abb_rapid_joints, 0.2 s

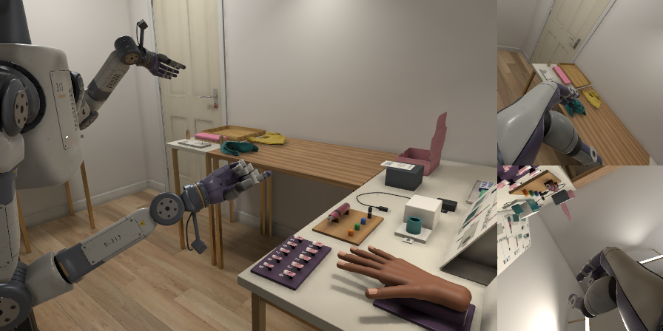R joints -12 -2 -15 122 -32 -8 -88, 534 -145 231, 79 -43 43, 54 82 -17, 13, tips 15 27 124, 15 67 125, 6 43 74, -10 40 66, -22 39 59. L joints -19 67 59 137 32 -96 129, 419 543 464, 94 10 -34, 12 -99 6, 96, tips 15 12 123, 21 -106 124, 4 -106 125, -13 -107 122, -28 -104 102. Torso joints 700. Base. Camera 318 -798 467, 25 92 -29, 96 -27 -2
T_ROB_R: MoveAbsJ [-11.6,-1.9,-14.9,121.7,-31.9,-7.9,-88.4], vmax, fine, tool0;
T_ROB_R: g_MoveTo 13.2;
T_ROB_R: Set_thumb [14.9,26.8,124.3];
T_ROB_R: Set_index [15.2,66.5,125.1];
T_ROB_R: Set_middle [6.1,43.4,74.2];
T_ROB_R: Set_ring [-9.9,40.1,65.9];
T_ROB_R: Set_little [-21.5,39.2,59.3];
T_ROB_L: MoveAbsJ [-18.8,67.2,58.5,136.9,32.0,-95.8,128.8], vmax, fine, tool0;
T_ROB_L: g_MoveTo 96.0;
T_ROB_L: Set_thumb [15.0,12.0,123.1];
T_ROB_L: Set_index [21.1,-105.6,124.2];
T_ROB_L: Set_middle [4.0,-106.2,125.3];
T_ROB_L: Set_ring [-12.6,-106.9,121.5];
T_ROB_L: Set_little [-28.2,-104.4,102.2];
Set_torso [700.3];
Set_base [0.0,0.0,0.0];

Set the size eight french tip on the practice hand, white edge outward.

T_ROB_R: MoveAbsJ [-11.1,-2.5,-16.6,122.8,-34.1,-16.9,-76.5], vmax, fine, tool0;
T_ROB_R: g_MoveTo 12.7;
T_ROB_R: Set_thumb [15.0,27.1,124.7];
T_ROB_R: Set_index [14.6,66.6,125.2];
T_ROB_R: Set_middle [6.0,43.3,74.8];
T_ROB_R: Set_little [-21.3,39.2,59.4];
T_ROB_L: MoveAbsJ [-18.8,67.4,58.5,136.9,32.1,-95.9,128.9], vmax, fine, tool0;
